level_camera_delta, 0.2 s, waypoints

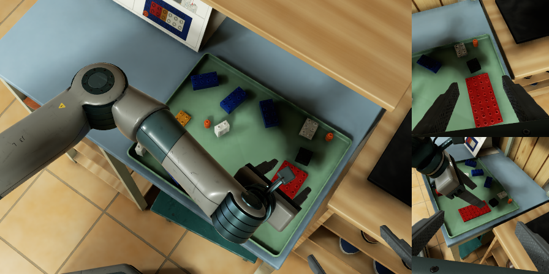R 234 898 122, -28 65 71, 93 0 36, 128. L 153 1027 284, 44 78 45, 73 -1 -69, 78. Camera 1140, -2 94 35, 100 2 0

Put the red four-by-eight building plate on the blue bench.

R500500500 L501553505498487503500
